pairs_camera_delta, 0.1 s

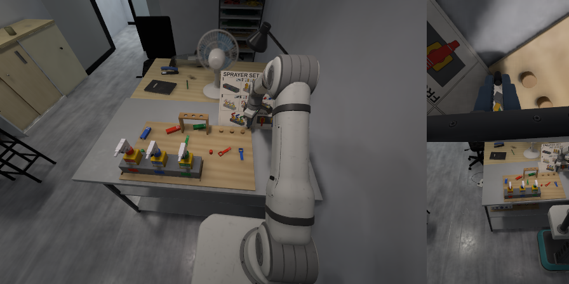R 201 -101 927, 0 63 78, -57 64 -51, 11. Base. Camera 1489, 0 -63 -78

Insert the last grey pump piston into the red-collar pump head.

position x=+0 y=+0 z=+0 rotation rx=+0.0 ry=+0.0 rz=-0.1 grip=-11 | base forward=+0 left=+0 turn_left=+0.0
